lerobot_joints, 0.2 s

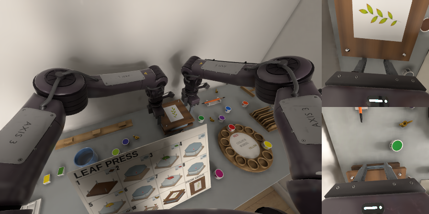R joints 100 19 -122 61 -70 18 25, 618 -198 61, 2 -7 -100, -95 -31 0, 50. L joints 95 1 -112 63 -71 14 81, 557 -8 53, 1 -2 -100, -95 -31 0, 50. Torso joints 696. Base. Camera 139 -5 605, 67 -4 -74, -6 -100 0
{"right_j1.pos": 99.6, "right_j2.pos": 18.6, "right_j3.pos": -122.3, "right_j4.pos": 60.9, "right_j5.pos": -69.8, "right_j6.pos": 18.0, "right_j7.pos": 25.3, "right_grip.pos": 45, "left_j1.pos": 95.0, "left_j2.pos": 1.4, "left_j3.pos": -111.6, "left_j4.pos": 62.8, "left_j5.pos": -71.3, "left_j6.pos": 14.0, "left_j7.pos": 81.2, "left_grip.pos": 46, "t1.pos": 695.6, "forward.pos": 0.0, "left.pos": 0.0, "turn_left.pos": 0.0}

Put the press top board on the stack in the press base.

{"right_j1.pos": 99.5, "right_j2.pos": 19.6, "right_j3.pos": -121.4, "right_j4.pos": 63.3, "right_j5.pos": -69.4, "right_j6.pos": 17.9, "right_j7.pos": 26.0, "right_grip.pos": 45, "left_j1.pos": 94.6, "left_j2.pos": 1.9, "left_j3.pos": -110.5, "left_j4.pos": 64.3, "left_j5.pos": -70.1, "left_j6.pos": 13.2, "left_j7.pos": 82.6, "left_grip.pos": 46, "t1.pos": 695.6, "forward.pos": -0.2, "left.pos": -0.1, "turn_left.pos": 0.0}
